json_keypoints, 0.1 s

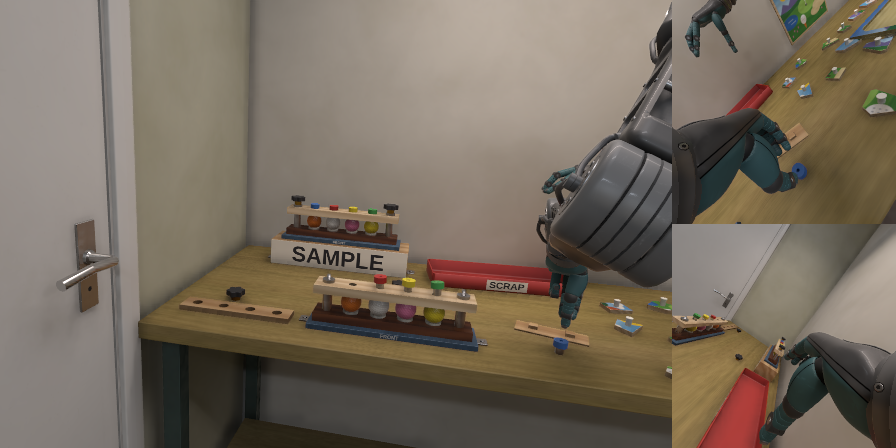R 355 -261 1097, 38 32 -87, 67 55 50, 96, tips 15 -12 123, 21 106 124, 4 106 125, -13 107 122. L 200 91 936, -1 0 -100, -28 96 0, 34, tips 15 -22 124, 24 -71 125, 6 -72 125, -10 -40 66. Base. Camera -74 962 1263, 70 -68 -22, -68 -73 6
{"right": {"points": [309.8, -300.0, 1201.5, 315.9, -293.1, 1068.6, 394.0, -229.5, 1126.1], "thumb": [14.9, -12.1, 123.1], "index": [21.1, 105.7, 124.2], "middle": [3.9, 106.3, 125.3], "ring": [-12.5, 106.7, 121.6]}, "left": {"points": [201.0, 91.3, 1055.9, 192.5, 117.2, 936.0, 207.9, 64.9, 935.9], "thumb": [15.3, -22.1, 124.2], "index": [23.7, -71.3, 125.5], "middle": [6.0, -71.9, 125.1], "ring": [-10.0, -39.9, 65.9]}, "base": [0.0, 0.0, 0.000]}

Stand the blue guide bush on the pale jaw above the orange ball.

{"right": {"thumb": [14.9, -12.0, 123.1]}, "left": {"points": [202.0, 91.4, 1046.9, 193.5, 117.4, 927.0, 208.8, 65.1, 926.9], "thumb": [15.1, -22.2, 124.2], "index": [24.6, -71.0, 125.5], "ring": [-9.9, -40.1, 65.1]}, "base": [0.2, 0.1, 0.000]}
